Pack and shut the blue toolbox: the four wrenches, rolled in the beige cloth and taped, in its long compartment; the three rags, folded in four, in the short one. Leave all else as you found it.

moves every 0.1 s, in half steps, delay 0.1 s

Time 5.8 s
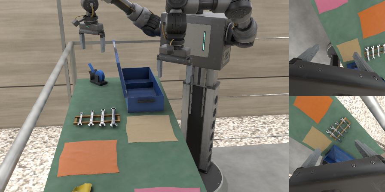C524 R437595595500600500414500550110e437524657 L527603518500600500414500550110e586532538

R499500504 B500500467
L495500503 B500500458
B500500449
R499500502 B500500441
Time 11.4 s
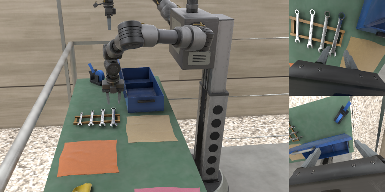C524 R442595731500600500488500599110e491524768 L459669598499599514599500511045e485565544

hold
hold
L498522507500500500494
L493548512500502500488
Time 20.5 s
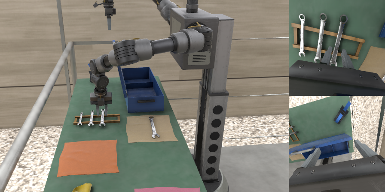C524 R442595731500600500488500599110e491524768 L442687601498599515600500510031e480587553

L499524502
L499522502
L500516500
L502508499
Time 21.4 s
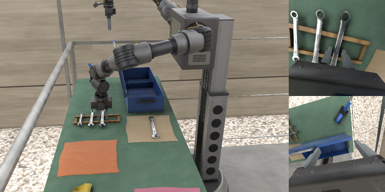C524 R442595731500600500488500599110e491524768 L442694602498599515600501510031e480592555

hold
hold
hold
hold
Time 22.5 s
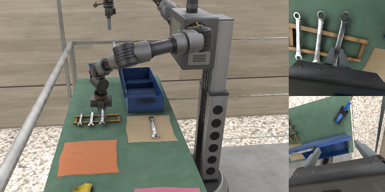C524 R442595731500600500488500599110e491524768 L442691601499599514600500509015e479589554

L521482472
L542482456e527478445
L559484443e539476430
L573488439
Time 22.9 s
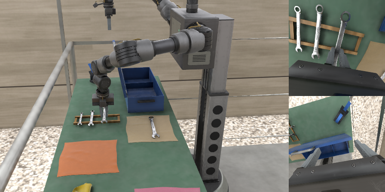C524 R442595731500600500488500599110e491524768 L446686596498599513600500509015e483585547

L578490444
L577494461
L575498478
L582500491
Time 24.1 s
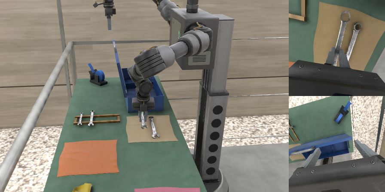C524 R442595731500600500488500599110e491524768 L498686583498599513600501508015e505588520

L515520500
L509524502
L506526500e502518499
L506524500e502518501
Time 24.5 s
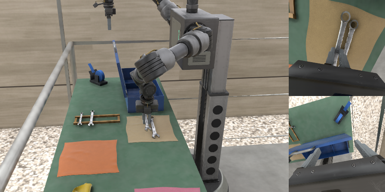C524 R442595731500600500488500599110e491524768 L502690583499599513600500507015e505592520

L504518501e502512499
L504510501e500506500
Le500502500
hold
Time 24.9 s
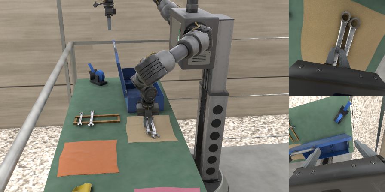C524 R442595731500600500488500599110e491524768 L503695583499599513600500507015e505595520

hold
hold
L498500501502500501514
hold
L499498498500500500506
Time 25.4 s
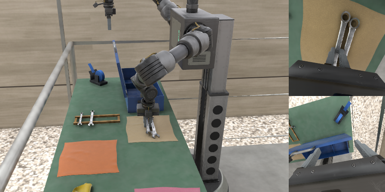C524 R442595731500600500488500599110e491524768 L503695583499599514600501507015e506595520

L499498498
hold
hold
hold
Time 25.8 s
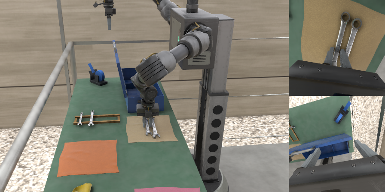C524 R442595731500600500488500599110e491524768 L503695583499599514600501507021e506595520

L500500500
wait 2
L500484500
L500468500
L500462500
L498462501500500500504
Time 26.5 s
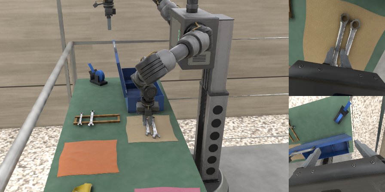C524 R442595731500600500488500599110e491524768 L503691583499599514600501507021e506592519

L488468501
L473478501
L448484499500498500500e486476510
L425486499500498500504e481474513
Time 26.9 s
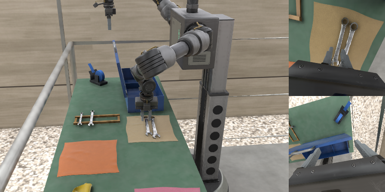C524 R442595731500600500488500599110e491524768 L500685583498599514600501507025e505587519

L405488500500498500500e474476519
L395490501e468480529
L393492502500498500500e464484535
L396494505
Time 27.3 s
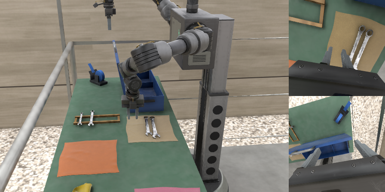C524 R442595731500600500488500599110e491524768 L481682583498599514600500508029e500582524

L403498509
L405500517501500502506
L405504525
L402506534
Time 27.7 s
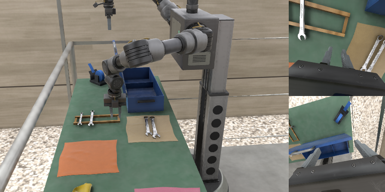C524 R442595731500600500488500599110e491524768 L459681585499599514600500509029e492581533

L399508541e445508583
L404508544498500501497e448508592
L418510542e459512587
L432512539
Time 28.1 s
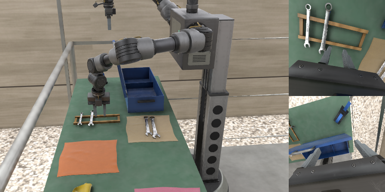C524 R442595731500600500488500599110e491524768 L438683594499599514600500509032e481583550

L453514527
L475514515
L489518507
L497522505
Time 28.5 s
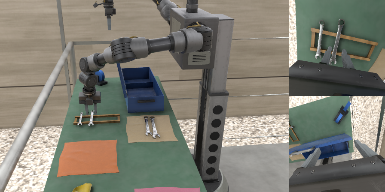C524 R442595731500600500488500599110e491524768 L427686600499599514600500509032e476587564

L501526502
L501528502
L501524502
L499516502
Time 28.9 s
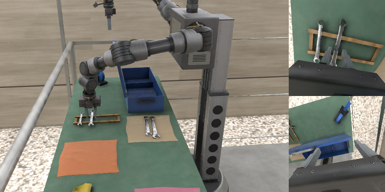C524 R442595731500600500488500599110e491524768 L427691601499599514600500509032e475591566

L500510500
hold
hold
L500498500
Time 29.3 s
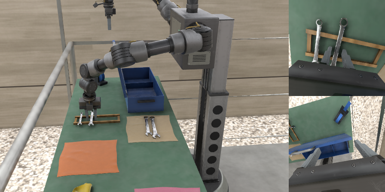C524 R442595731500600500488500599110e491524768 L427694601498599514600500509032e475593567

hold
hold
L500500500500500500468
hold
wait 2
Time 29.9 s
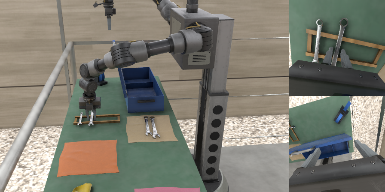C524 R442595731500600500488500599110e491524768 L426694601498599514600501509018e475593567

hold
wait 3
L502490499
L501482498
L501474496
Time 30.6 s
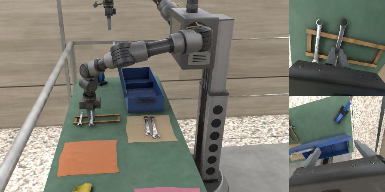C524 R442595731500600500488500599110e491524768 L427693601498599514600501509013e475592567

L504474493
L515476486
L532482479
L555486467
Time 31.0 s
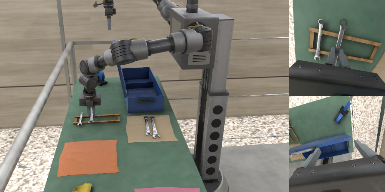C524 R442595731500600500488500599110e491524768 L428688599498599514600501509013e476588562

L574486460e534478418
L590486455e541480413
L600490455501500498500e546482415
L599492461
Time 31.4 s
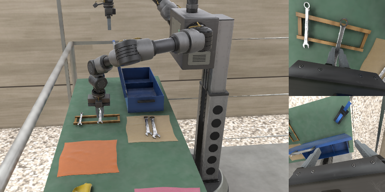C524 R442595731500600500488500599110e491524768 L443685591498599513600501509013e483584546

L597496468
L594498479
L595500485
L601502490e540504456
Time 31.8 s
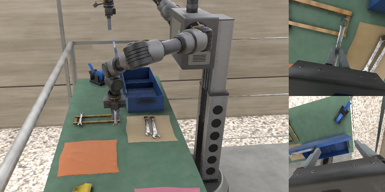C524 R442595731500600500488500599110e491524768 L464684584498599514600501509013e494583531

L608502492e539506461
L608502494e536506465
L604504493
L594504496
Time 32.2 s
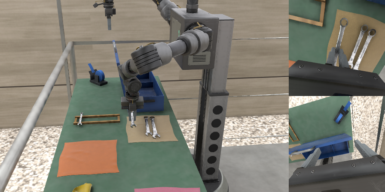C524 R442595731500600500488500599110e491524768 L486684582498599514600501509013e502584522

L584504498
L566504501
L546506500
L529512501
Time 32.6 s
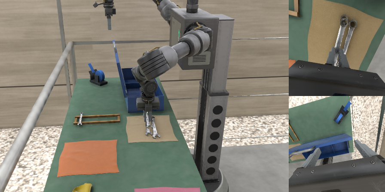C524 R442595731500600500488500599110e491524768 L504685582498599514600500509013e508588517

L519518501
L513522501
L511526501
L508524500e501514502
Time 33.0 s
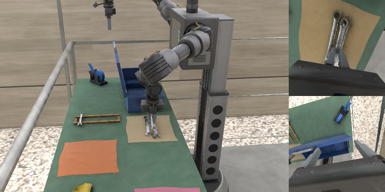C524 R442595731500600500488500599110e491524768 L509689582499599514600500509013e509592517

L506518500
L502508501
hold
hold
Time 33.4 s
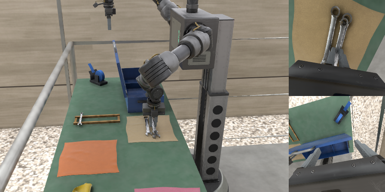C524 R442595731500600500488500599110e491524768 L510693582499599514600500509013e509595517

hold
L502500499500500500504
L502500499500500500514
hold
L500500500
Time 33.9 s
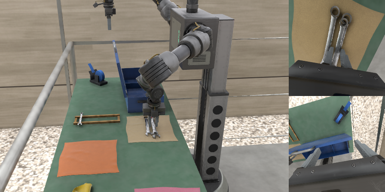C524 R442595731500600500488500599110e491524768 L511693582499599514600500509027e510595517

L500502500500500500494
hold
hold
hold
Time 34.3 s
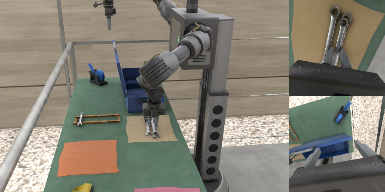C524 R442595731500600500488500599110e491524768 L511693582499599514600500509021e510595517

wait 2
L500484500
L500470500
L502462501
L500462500
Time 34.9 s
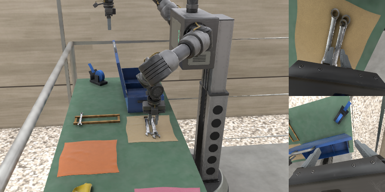C524 R442595731500600500488500599110e491524768 L511689582499599514600500509021e509593517

L492472500
L484482500
L465488501
L444492500500502500505
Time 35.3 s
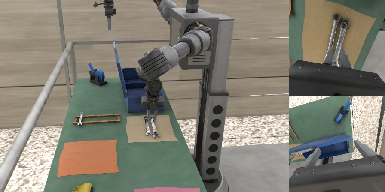C524 R442595731500600500488500599110e491524768 L508684582499599514600500509021e509588517

L426494501
L414494502e473476522
L401492501
L395494503
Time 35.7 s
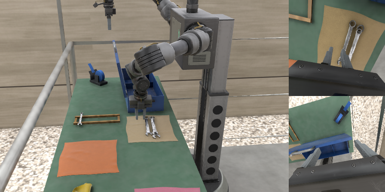C524 R442595731500600500488500599110e491524768 L491682582499599514600500508026e504584520

L393496504
L396496505499500502500
L403498507e459492542
L409500510501500502503e461494541
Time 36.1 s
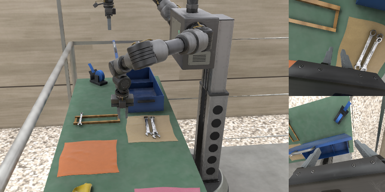C524 R442595731500600500488500599110e491524768 L468681583499599514600500508026e497581527

L410500513
L408500518
L405504523498498501495
L398504527
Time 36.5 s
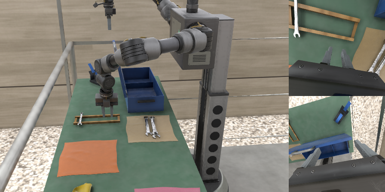C524 R442595731500600500488500599110e491524768 L449681587499599514600500508029e488581537

L397504532
L401506533
L411508532e458518600
L419510530e468520604
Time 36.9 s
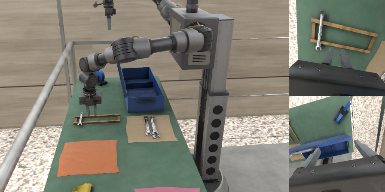C524 R442595731500600500488500599110e491524768 L427683593499599514600500509024e478584556

L430510525
L445512521
L467512515
L484514508
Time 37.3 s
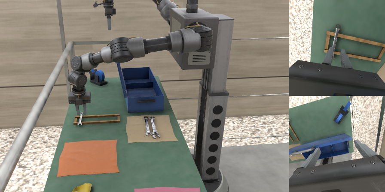C524 R442595731500600500488500599110e491524768 L413685599499599514600500509024e473590578

L493516504
L499522502
L501526504
L499526502
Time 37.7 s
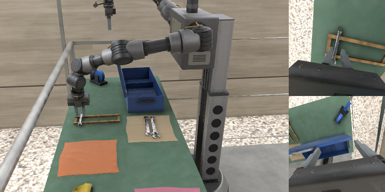C524 R442595731500600500488500599110e491524768 L412689600498599514600500509024e473595585

L499522502
L501518502
hold
hold
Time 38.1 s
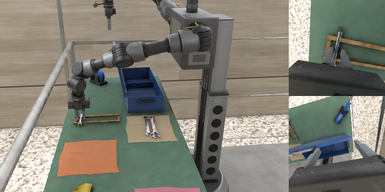C524 R442595731500600500488500599110e491524768 L412693601498599514600500509024e473599588

hold
L500500500500502500476
hold
L500500500500500500500
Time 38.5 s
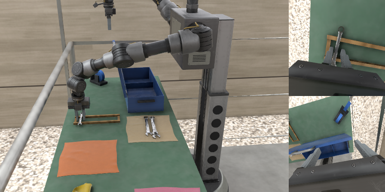C524 R442595731500600500488500599110e491524768 L412693601498599514600501508024e473600588

hold
hold
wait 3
L501492498
L501484496
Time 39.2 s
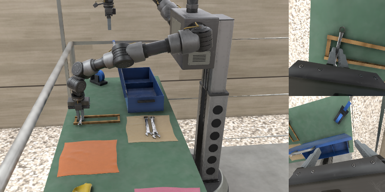C524 R442595731500600500488500599110e491524768 L412693601498599514600501508010e473600588

L500478492
L504476491
L513480486
L526486483501498498500
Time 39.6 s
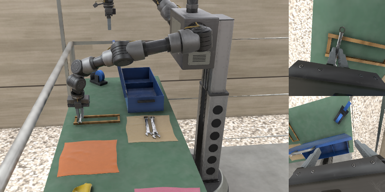C524 R442595731500600500488500599110e491524768 L412689599498599513600501508010e473596584

L546486477
L564486475
L582486474
L598488472e541470388
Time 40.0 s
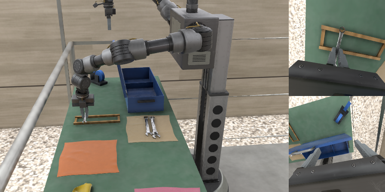C524 R442595731500600500488500599110e491524768 L421687595499599514600500509010e475589567

L603490475
L607492476
L604496479
L598498480
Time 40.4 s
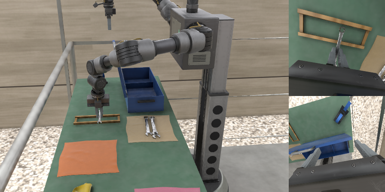C524 R442595731500600500488500599110e491524768 L443684589498599514600501509010e484585544

L597500484e541494444
L596502489500502500500
L601502490
L605504491
